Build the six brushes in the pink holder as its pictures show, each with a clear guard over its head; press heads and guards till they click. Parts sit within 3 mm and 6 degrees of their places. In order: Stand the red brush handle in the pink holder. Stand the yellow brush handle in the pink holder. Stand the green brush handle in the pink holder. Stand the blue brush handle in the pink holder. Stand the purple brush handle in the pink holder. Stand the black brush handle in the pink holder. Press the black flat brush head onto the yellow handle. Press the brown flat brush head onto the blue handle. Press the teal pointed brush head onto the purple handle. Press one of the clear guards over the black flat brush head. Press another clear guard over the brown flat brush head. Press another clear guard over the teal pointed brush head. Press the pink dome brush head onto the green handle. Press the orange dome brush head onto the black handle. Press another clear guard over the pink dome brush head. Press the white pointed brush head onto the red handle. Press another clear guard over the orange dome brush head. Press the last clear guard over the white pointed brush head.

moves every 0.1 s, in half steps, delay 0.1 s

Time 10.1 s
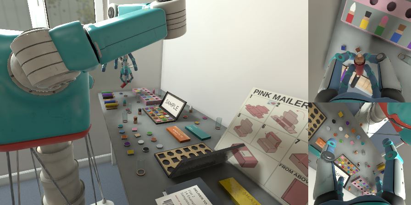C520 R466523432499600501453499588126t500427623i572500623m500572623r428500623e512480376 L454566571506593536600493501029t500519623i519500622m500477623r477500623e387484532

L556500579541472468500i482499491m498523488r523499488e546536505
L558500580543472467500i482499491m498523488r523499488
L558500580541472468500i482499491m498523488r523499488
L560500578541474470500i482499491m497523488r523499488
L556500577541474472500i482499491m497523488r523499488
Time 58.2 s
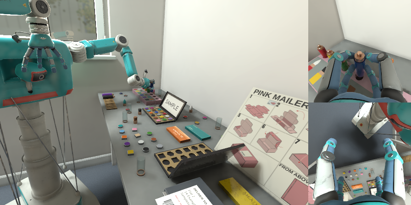C520 R395523417500600501563499578126t500427623i572500623m500572623r428500623e361480353 L500572567557530576570434474031t500522623i523500623m500477623r476500622e442496558

Lt500490496m499515494
Lm499515494
Lm499515494
L500500502m499515494
L496508503m499515494
L494520503502500500500m499516494
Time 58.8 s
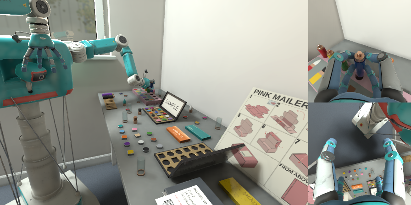C520 R395523417500600501563499578126t500427623i572500623m500572623r428500623e361480353 L500572567557531576570434474031t500522623i523500623m500477623r476500622e442496558

L494524503m499516494
L498524500m499516493
L498524500m499516493e519512482
L498526500m499516493
L500522500m499516493
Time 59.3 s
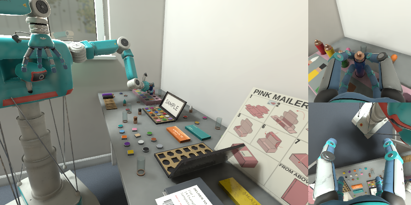C520 R395523417500600501563499578126t500427623i572500623m500572623r428500623e361480353 L499579567557530577570434473031t500522623i523500623m500477623r476500622e446500555

L498518502m498516493
L498508502m498516493
L500500500m498516493
Lm498516493
Lm498516493
L498498500m498516493
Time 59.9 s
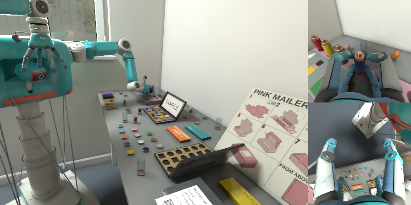C520 R395523417500600501563499578126t500427623i572500623m500572623r428500623e361480353 L500583567557530577570434474031t500522623i523500623m500477623r476500622e448502552

Lm498516493
Lm498516493
Lm498516493
Lt500493497i490500497m499512495r511500496
Lt500498499i497500499m500504499r504500499
L500500500t500501500i501500500m500499500r499500500
Lt500502500i502500500m500498500r498500500
Lt500503500i503500500m500497500r497500500
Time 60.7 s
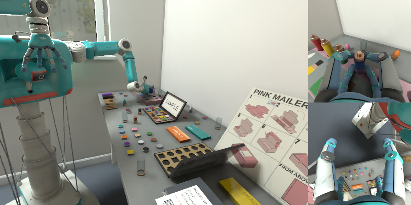C520 R395523417500600501563499578126t500427623i572500623m500572623r428500623e361480353 L500584567557530577570434473035t500524623i524500623m500476624r474500623e448502552

Lt500504500i504500500m500496500r496500500
Lt500506500i506500500m500493499r493500500
Lt500505500i505500500r496500500
Lm500496500r498500500
Li502500500
